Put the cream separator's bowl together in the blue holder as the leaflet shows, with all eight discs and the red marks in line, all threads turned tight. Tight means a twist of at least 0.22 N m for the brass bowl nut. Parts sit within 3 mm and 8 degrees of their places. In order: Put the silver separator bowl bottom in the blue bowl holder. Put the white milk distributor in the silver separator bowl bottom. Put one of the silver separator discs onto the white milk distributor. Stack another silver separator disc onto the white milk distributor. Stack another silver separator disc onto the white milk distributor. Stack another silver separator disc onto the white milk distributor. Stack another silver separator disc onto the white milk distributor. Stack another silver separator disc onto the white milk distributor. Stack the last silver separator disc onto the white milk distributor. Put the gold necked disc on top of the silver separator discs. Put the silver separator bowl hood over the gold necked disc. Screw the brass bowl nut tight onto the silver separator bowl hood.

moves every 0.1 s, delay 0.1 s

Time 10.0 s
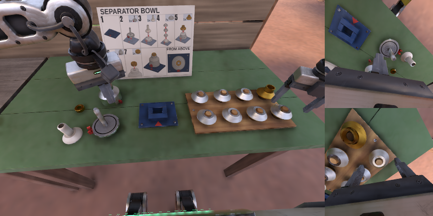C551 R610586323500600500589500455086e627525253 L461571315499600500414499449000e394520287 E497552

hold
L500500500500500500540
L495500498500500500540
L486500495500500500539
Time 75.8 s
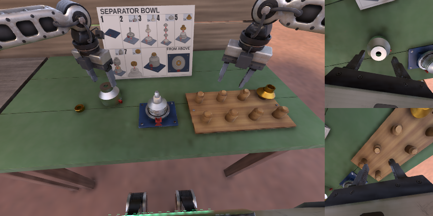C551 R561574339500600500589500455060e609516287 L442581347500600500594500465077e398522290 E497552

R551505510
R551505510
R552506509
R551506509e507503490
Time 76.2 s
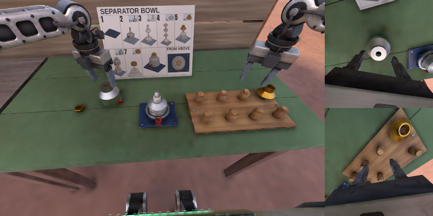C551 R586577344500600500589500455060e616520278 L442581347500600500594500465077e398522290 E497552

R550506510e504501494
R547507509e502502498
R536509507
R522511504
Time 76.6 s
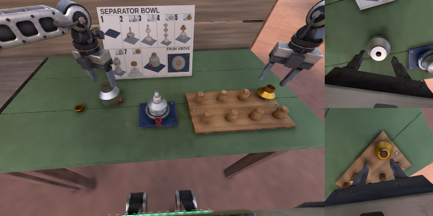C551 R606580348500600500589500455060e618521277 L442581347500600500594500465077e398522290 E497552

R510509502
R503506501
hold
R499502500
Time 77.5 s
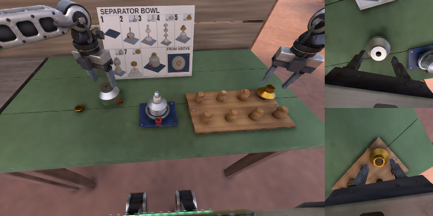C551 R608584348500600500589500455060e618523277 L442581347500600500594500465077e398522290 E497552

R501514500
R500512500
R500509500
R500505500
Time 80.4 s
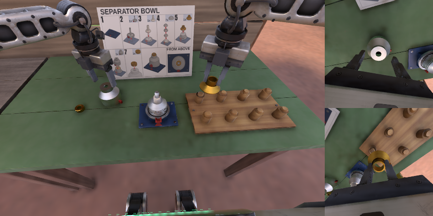C551 R537569334501600500589499455032e600513295 L442582347500600500594500465077e398523290 E497552

R448492490
R448492490
R448493490
R448493490
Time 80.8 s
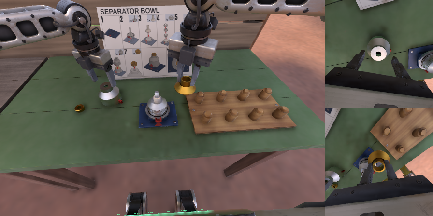C551 R515565330501600500589499455032e584509303 L442581347500600500594500465077e398522290 E497552

R451494490
R462498492
R474501495
R487503498
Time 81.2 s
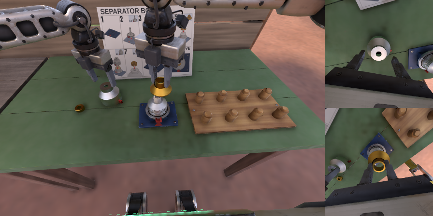C551 R496564326501600500589499455032e567507308 L442581347500600500594500465077e398522290 E497552

R496504500
hold
R501502500
hold
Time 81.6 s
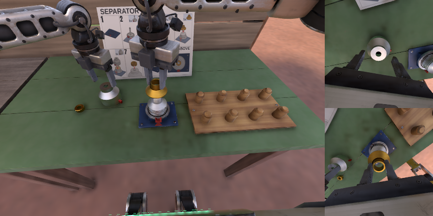C551 R494565326500600500589500455032e564508309 L442581347500600500594500465077e398522290 E497552

hold
hold
R500507502
R500516503e500504501 L500501500
R500526502 L500506500
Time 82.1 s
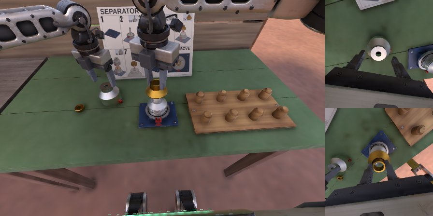C551 R494566326500600500589500455032e564508309 L442581347500600500594500465077e398522290 E497552

R501530500 L499512499
R501526500 L499514499
R500519500 L500513499
R500511500 L500509500
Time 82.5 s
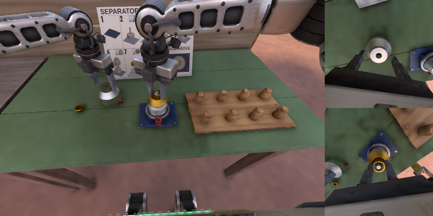C551 R494578326500600500589500455032e564513310 L442585347500600500594500465077e398524290 E497552

R500506500 L500505500
hold
hold
R500500500500500500513 L500500500500500500462
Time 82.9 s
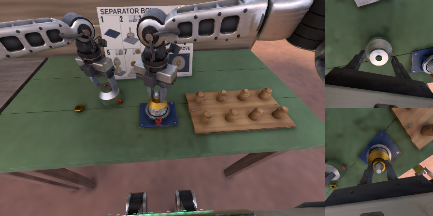C551 R494581326500600500589500455032e564515310 L442588347500600500594500465077e398525290 E497552

hold
hold
hold
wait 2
R500491500 L501493500501502500500
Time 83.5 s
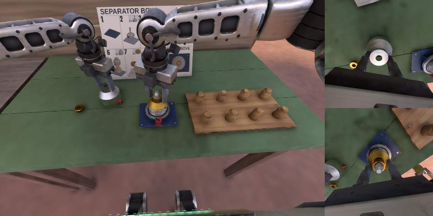C551 R494581326500600500589500455045e564515310 L442588347500600500594500465049e398525290 E497552

R501480500 L502484500501505500500
R508468500 L507475498500510500500
R518463499 L513470494500515500500
R532470500 L523467491500518500500
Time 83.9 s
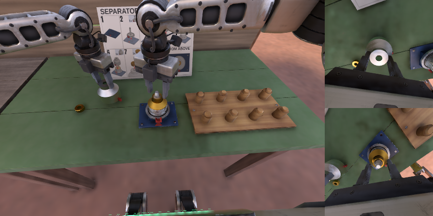C551 R496573326500600500589500455045e565511309 L443582346500600500591500458049e398523290 E497552

R543481500 L530467488500518500500
R549491500 L534470487500518501500e514482507
R550496499 L534472486500518500500
R551499499e543501479 L534473486500519500500
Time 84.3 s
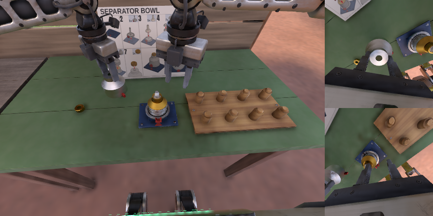C551 R515563326500600501589500455045e586508302 L457567341500600500574501432049e404515293 E497552

R551499500e540502477 L533473486500519500500
R551499500e538505475 L533474486500518500500
R551499499e536507473 L533476487500518500500
R550499499e533507472 L535481487500518500500
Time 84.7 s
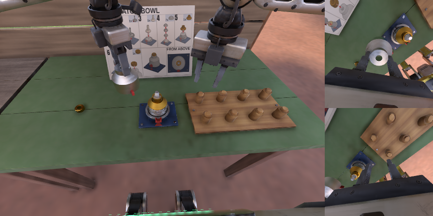C551 R534563326500600500589500455045e599509294 L469558336500600500555500417049e410511296 E497552

R547499500e528506473 L538487485499518500500
R537500500 L540494483500517500500
R525501500 L540498484500516500500
R512501500 L530502488500513499500
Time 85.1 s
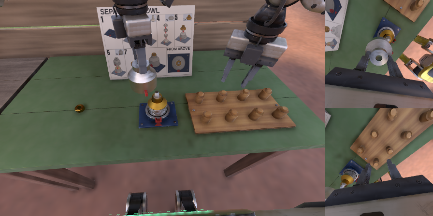C551 R554563326500600500589500455045e611512283 L485552330499600500531500405049e421507300 E497552

L516504494500509499500
L505505498
L501504499
L500503500
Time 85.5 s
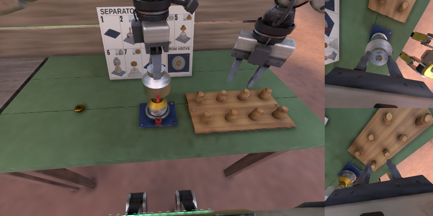C551 R557563326500600500589500455045e613513281 L494553326500600500517500402049e427508302 E497552

L500501500
L500500500
hold
hold
L500509500500501500500
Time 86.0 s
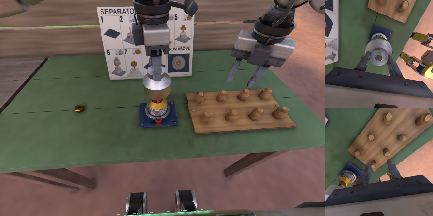C551 R557563326500600500589500455045e613513281 L494554326500600500518500402049e427508302 E497552

L500520500
L499531501
L499538500
L500536500
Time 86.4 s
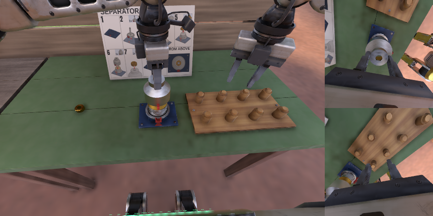C551 R557563326500600500589500455045e613513281 L494567326500600500517500401049e426514303 E497552

L500530500
L500522500500501500500
L500516499
L500509500
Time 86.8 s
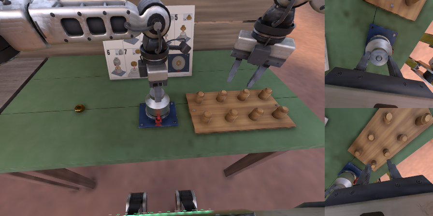C551 R557563326500600500589500455045e613513281 L494577326500600500516500401049e425519303 E497552

L500505500500500500513
L500502500
hold
hold
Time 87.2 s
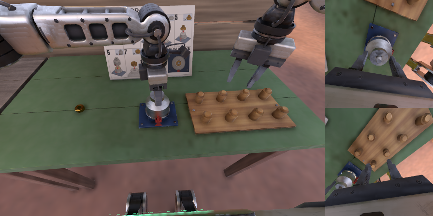C551 R557563326500600500589500455045e613513281 L494579326500600500516500401062e425520304 E497552

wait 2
L500491500500498500500
L499482500500495500500
L497478500500490500500
L493479501500485500500
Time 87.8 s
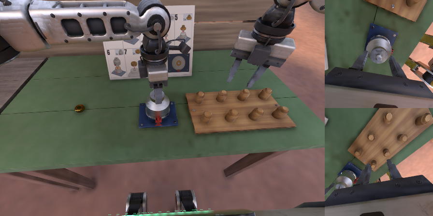C551 R557563326500600500589500455045e613513281 L494575326500600500519500402062e425519303 E497552

L487484501500483500500
L480490501499482500500
L472497502499482500500
L467504503500482500500
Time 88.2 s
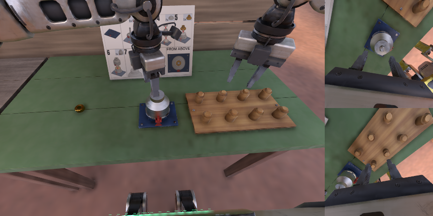C551 R557563326500600500589500455045e613513281 L488568327500600500542500409062e421515302 E497552

L463510503500481500500
L461513503500481500500e470504486
L461513503500482501500e472503485
L463513503500482501500e473504484
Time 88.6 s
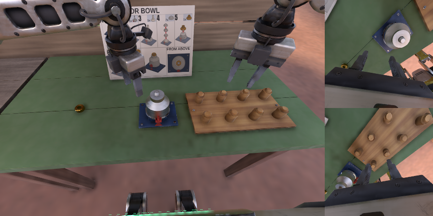C551 R557563326500600500589500455045e613513281 L471572328500600500568500427062e405517295 E497552

L463513503500482500500
L463513503500482500500
L463513503500482500500
L463513503500482500500
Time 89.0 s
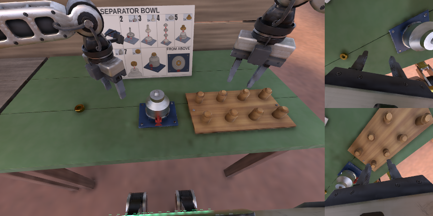C551 R557563326500600500589500455045e613513281 L457577329500600500583500445062e397519289 E497552

L462514503500482500500
L462514503500482500500
L463513504500482500500
L463513504500482501500
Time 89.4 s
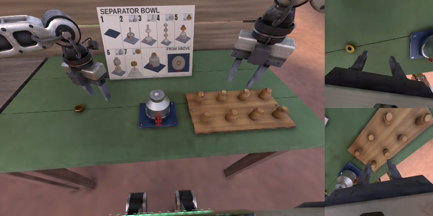C551 R557563326500600500589500455045e613513281 L441583330501600500595500469062e388522281 E497552

L460514503500482501500
L458515503500482500500e487502482
L461517503500483500500
L467516503500483500500
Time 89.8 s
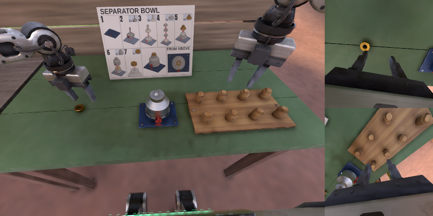C551 R557563326500600500589500455045e613513281 L424589331500600500600500496062e382525273 E497552

L478514502500487500500
L488510501500492500500
L496507500
L499505500500499501500
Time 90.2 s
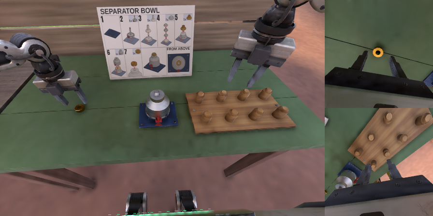C551 R557563326500600500589500455045e613513281 L413595332500600500599500516062e380527270 E497552

L500503500
L501502500500500500500
hold
hold
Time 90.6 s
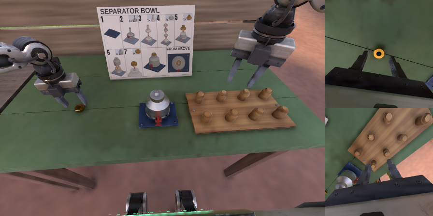C551 R557563326500600500589500455045e613513281 L413597332500600500599500516062e380527270 E497552

hold
L500502500500497500500
L500504500500493500500
L500507500500489500500
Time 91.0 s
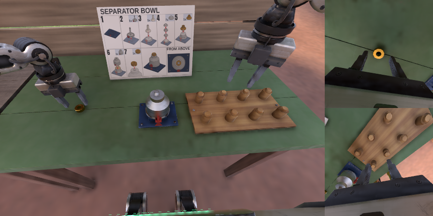C551 R557563326500600500589500455045e613513281 L413597332500600500598500521062e380527270 E497552

L500509500500488500500
L500512499500491500500
L501512499500495500500
L501509500
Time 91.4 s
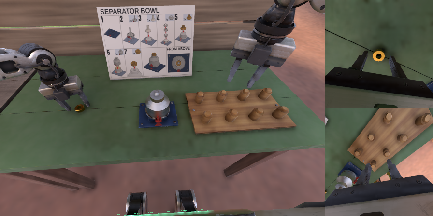C551 R557563326500600500589500455045e613513281 L413601332500600500594500533062e380529271 E497552

L500505500
L500502500
L500501500
L500500500500500500463
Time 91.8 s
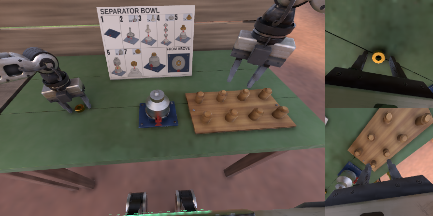C551 R557563326500600500589500455045e613513281 L413604332500600500594500534062e380530271 E497552

hold
hold
hold
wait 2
L501490500500497500500
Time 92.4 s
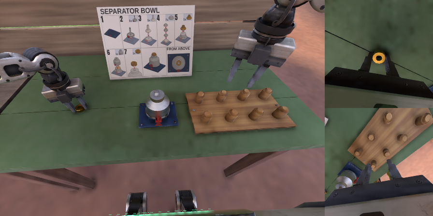C551 R557563326500600500589500455045e613513281 L413604332500600500594500534034e380530271 E497552

L504480500500494500500
L517471499500489500500
L531468497500485500500
L543470497500483500500
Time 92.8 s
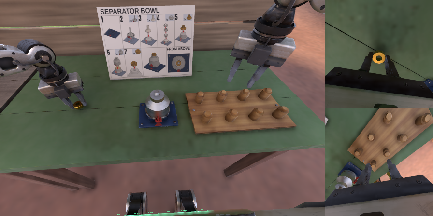C551 R557563326500600500589500455045e613513281 L416596332500600500590500543034e380527271 E497552

L549476496500483500500e515487520
L552479496500484500500
L552479496500483500500
L553479496499483499500
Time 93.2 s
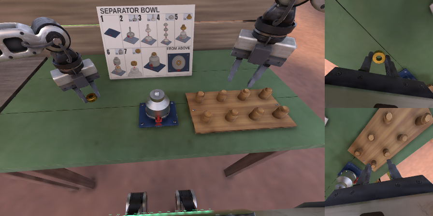C551 R557562326500600500589500455045e613513281 L439583330500600500575500566034e389521282 E497552

L553480496499483500500
L553480496500482500500
L553479496500482500500
L552480495500483499500
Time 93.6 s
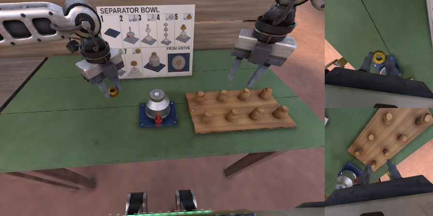C551 R557562326500600500589500455045e613513281 L459576329499600500558500581034e399518290 E497552

L553481495500483499500
L553484496500483500500
L551490496500484500500
L539498497500488500500
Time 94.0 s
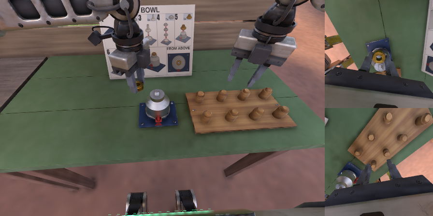C551 R557562326500600500589500455045e613513281 L482568327500600500536500593034e416513299 E497552

L525503498501492499500
L511506500501496499500
L503505500
L500503500
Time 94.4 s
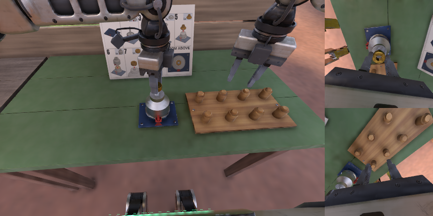C551 R557562326500600500589500455045e613513281 L494568326500600501523499597034e426512303 E497552

hold
L500501500
hold
L500500500
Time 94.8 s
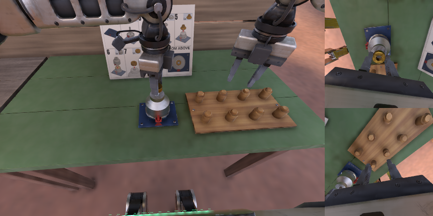C551 R557562326500600500589500455045e613513281 L494569326500600500523500597034e426513303 E497552

hold
L500500500
L500503500
L499506501
L499506501
L500505500
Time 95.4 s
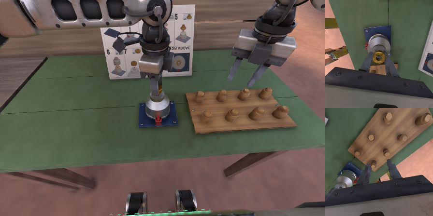C551 R557563326500600500589500455045e613513281 L494571326500600500523500597034e426513303 E497552

L500504500
L500503500
hold
hold
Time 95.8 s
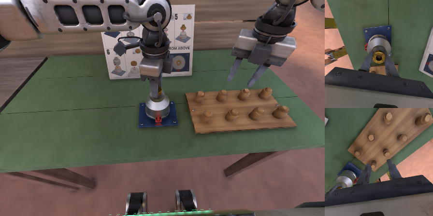C551 R557562326500600500589500455045e613513281 L494573326500600500523500597034e426514303 E497552

L500500500500523500500
L500500500500546500500
L500500501500555500500e501502501
L500500501500556500500
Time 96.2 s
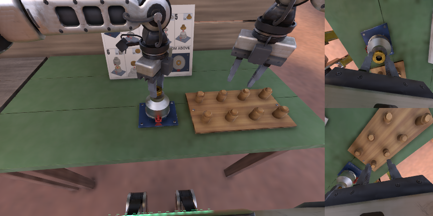C551 R557563326500600500589500455045e613512281 L494573326500600500562500579034e426515303 E497552

L500500501501556500500
L500500501501556500500
L500500502501556500500
L500500502501556500500
